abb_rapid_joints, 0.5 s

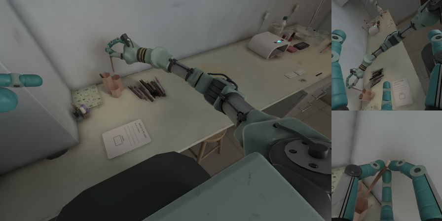R joints 58 30 -51 71 112 -19 53, 765 -108 226, 75 66 -3, 65 -75 -14, 8, tips 0 -13 147, 10 6 146, -10 6 146. L joints 74 25 -7 134 -101 100 -100, 301 44 493, 1 -96 -27, -100 -1 -2, 142, tips 0 82 147, 71 -41 147, -71 -41 147. Torso joints 303. Head -28 51. Camera 94 -35 572, 55 -29 -78, -46 -89 0
T_ROB_R: MoveAbsJ [57.9,29.5,-51.3,70.8,111.8,-18.5,52.7], vmax, fine, tool0;
T_ROB_R: g_MoveTo 8.3;
T_ROB_R: Set_thumb [0.0,-13.2,146.8];
T_ROB_R: Set_index [9.7,5.9,145.5];
T_ROB_R: Set_middle [-10.1,6.2,145.9];
T_ROB_L: MoveAbsJ [74.3,24.6,-6.7,133.5,-101.4,100.1,-99.7], vmax, fine, tool0;
T_ROB_L: g_MoveTo 142.1;
T_ROB_L: Set_thumb [0.0,82.0,146.6];
T_ROB_L: Set_index [71.1,-41.0,146.5];
T_ROB_L: Set_middle [-71.1,-41.1,146.5];
Set_torso [303.5];
Set_head [-27.6,51.0];

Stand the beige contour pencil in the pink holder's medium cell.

T_ROB_R: MoveAbsJ [49.6,24.5,-41.3,65.7,116.7,-23.7,38.9], vmax, fine, tool0;
T_ROB_R: g_MoveTo 0.0;
T_ROB_R: Set_thumb [0.0,-7.8,144.4];
T_ROB_R: Set_index [9.7,2.9,145.5];
T_ROB_R: Set_middle [-9.9,3.0,145.2];
